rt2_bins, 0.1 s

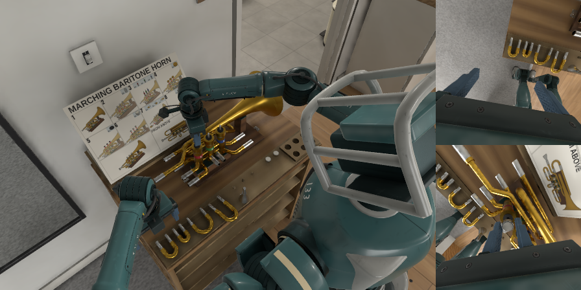R 547 51 211, -1 0 -100, 93 -37 -1, 27. L 349 328 248, 1 0 -100, 0 -100 0, 110. Base. Camera -20 396 1037, 48 -37 -80, -64 -77 -3

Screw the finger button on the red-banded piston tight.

0 128 128 128 128 128 134 170 128 128 128 128 128 128 0 128 128 128
